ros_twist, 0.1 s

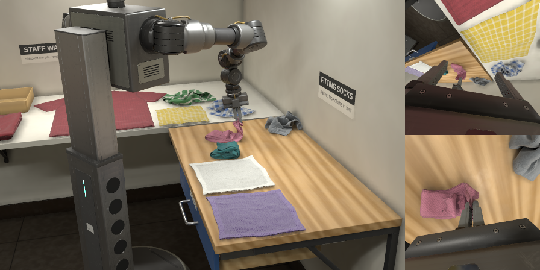R 536 -161 878, 8 -14 -99, 70 -70 15, 5. L 441 298 1005, 16 -55 -82, 96 27 0, 109. Base. Camera -990 -1459 1608, 66 66 -37, 70 -72 -3

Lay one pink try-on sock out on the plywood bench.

right_twist: {linear: {x: -0.060, y: 0.065, z: 0.019}, angular: {x: -0.11, y: -0.09, z: -0.22}}
right_gripper: {position: 0.000}
left_twist: {linear: {x: 0.000, y: 0.000, z: 0.000}, angular: {x: 0.00, y: 0.00, z: 0.00}}
left_gripper: {position: 0.109}
cmd_vel: {linear: {x: 0.000, y: 0.000}, angular: {z: 0.00}}
